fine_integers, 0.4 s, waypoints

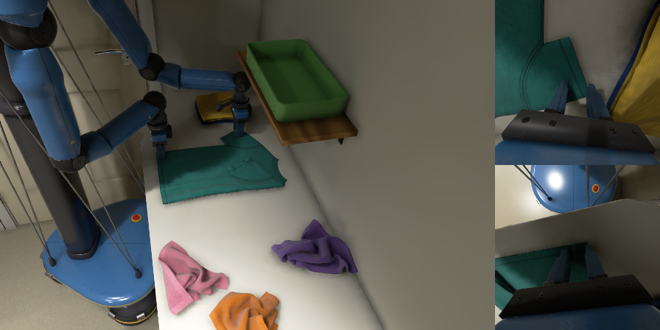R 268 32 814, 0 0 -100, -21 98 0, 31. L 552 180 814, 1 0 -100, -21 98 0, 36. Base. Camera 493 -984 1759, 7 71 -70, 100 -3 7
26807,3203,81421,-3319,31195,-52,3054,55241,18000,81444,-3302,31187,35,3551,0,0,0

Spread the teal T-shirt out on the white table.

27020,2560,81105,-3323,31241,-41,1550,55326,17361,81108,-3321,31254,54,1568,0,4,-3
